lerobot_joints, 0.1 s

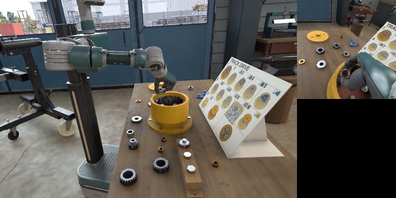R joints 103 63 -109 92 135 -60 -32, 510 -199 151, -31 23 -92, 59 81 1, 23, tips 15 28 124, 24 66 125, 6 67 125, -10 43 56, -22 42 51. Torso joints 634. Base. Camera 685 -966 453, -27 88 -40, 96 27 -6
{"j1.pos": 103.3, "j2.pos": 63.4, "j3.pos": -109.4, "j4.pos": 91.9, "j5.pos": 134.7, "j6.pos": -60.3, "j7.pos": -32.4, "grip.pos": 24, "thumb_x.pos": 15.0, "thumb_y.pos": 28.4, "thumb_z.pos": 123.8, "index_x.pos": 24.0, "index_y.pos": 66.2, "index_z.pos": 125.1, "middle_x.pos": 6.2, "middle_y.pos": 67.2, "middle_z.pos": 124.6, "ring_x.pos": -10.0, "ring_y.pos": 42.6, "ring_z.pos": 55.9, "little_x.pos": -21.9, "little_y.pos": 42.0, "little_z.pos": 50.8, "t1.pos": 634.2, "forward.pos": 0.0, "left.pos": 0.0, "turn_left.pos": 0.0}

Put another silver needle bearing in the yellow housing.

{"j1.pos": 99.4, "j2.pos": 62.7, "j3.pos": -110.1, "j4.pos": 90.3, "j5.pos": 134.8, "j6.pos": -57.2, "j7.pos": -35.7, "grip.pos": 8, "thumb_x.pos": 17.0, "thumb_y.pos": 46.4, "thumb_z.pos": 118.3, "index_x.pos": 22.0, "index_y.pos": 57.7, "index_z.pos": 122.1, "middle_x.pos": 6.2, "middle_y.pos": 58.7, "middle_z.pos": 121.6, "ring_x.pos": -10.1, "ring_y.pos": 42.8, "ring_z.pos": 55.8, "little_x.pos": -21.3, "little_y.pos": 41.5, "little_z.pos": 51.1, "t1.pos": 633.1, "forward.pos": 0.0, "left.pos": 0.0, "turn_left.pos": 0.0}
